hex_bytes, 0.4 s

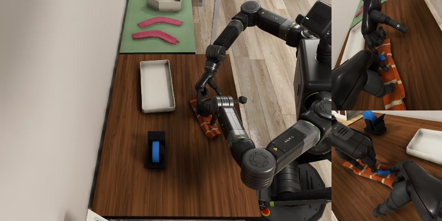R 188 1044 1012, 34 74 -58, -92 14 -36, 71, tips 15 -12 123, 15 105 123, 6 43 75, -10 40 66, -21 39 60. L 175 1051 915, 0 100 0, 34 0 -94, 20, tips 15 -22 124, 15 -71 125, 7 -44 74, -9 -40 66, -21 -39 59. Base. Camera 1078, -1 74 68, 100 1 0

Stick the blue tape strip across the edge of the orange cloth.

8177997EF800800800417800800800800800800800800800800800800800800800800800800800800800C92800800800800800800800800800800800800800800800800800800
